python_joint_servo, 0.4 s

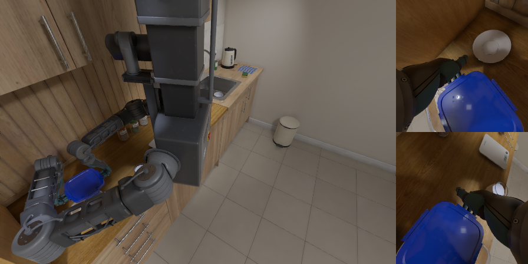R joints 71 6 -85 80 -107 98 12, 492 75 1035, 23 43 -87, -42 -77 -49, 0, tips 65 95 80, 23 81 105, 5 83 111, -13 80 106. L joints 76 40 -88 90 -109 85 -71, 559 170 1036, -25 -42 -87, -48 -73 48, 0, tips 65 -96 80, 23 -81 105, 5 -83 111, -13 -79 106. Torso joints 495. Base. Camera -154 534 1857, 14 -74 -66, -98 -18 0
right.servo_j([1.245, 0.098, -1.480, 1.395, -1.867, 1.702, 0.213])
right.gripper.move(0.000)
right.move_thumb(0.065, 0.095, 0.080)
right.move_index(0.023, 0.081, 0.105)
right.move_middle(0.005, 0.083, 0.111)
right.move_ring(-0.013, 0.080, 0.106)
left.servo_j([1.324, 0.700, -1.532, 1.579, -1.902, 1.475, -1.242])
left.gripper.move(0.000)
left.move_thumb(0.065, -0.096, 0.080)
left.move_index(0.023, -0.081, 0.105)
left.move_middle(0.005, -0.083, 0.111)
left.move_ring(-0.013, -0.079, 0.106)
torso.move(0.495)
base.move(0.000, 0.000, 0.000)

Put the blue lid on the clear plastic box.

right.servo_j([1.253, -0.108, -1.532, 1.347, -1.836, 1.677, 0.489])
right.move_thumb(0.065, 0.096, 0.079)
right.move_index(0.022, 0.076, 0.104)
right.move_middle(0.005, 0.084, 0.111)
right.move_ring(-0.012, 0.071, 0.105)
left.servo_j([1.302, 0.968, -1.537, 1.819, -1.892, 1.440, -1.374])
left.move_index(0.023, -0.075, 0.104)
left.move_middle(0.004, -0.084, 0.110)
left.move_ring(-0.013, -0.072, 0.104)
torso.move(0.492)
